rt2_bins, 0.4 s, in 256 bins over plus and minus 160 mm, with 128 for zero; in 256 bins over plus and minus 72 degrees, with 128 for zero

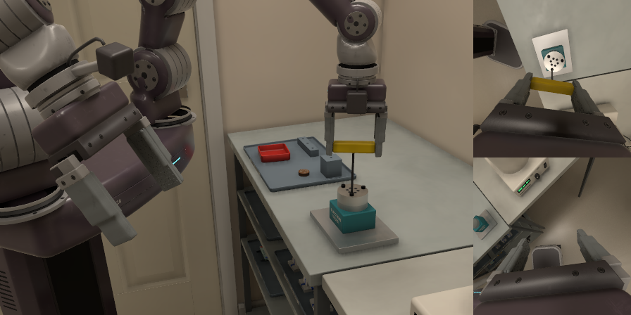R 321 -245 280, 47 11 -87, 8 -99 -8, 94. L 449 204 183, -1 0 -100, 98 22 -1, 75. Base. Camera 601 -594 503, -41 83 -38, 91 41 -7

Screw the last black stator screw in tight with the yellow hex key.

0 128 128 128 128 128 128 0 130 128 128 127 127 43 79 128 128 128
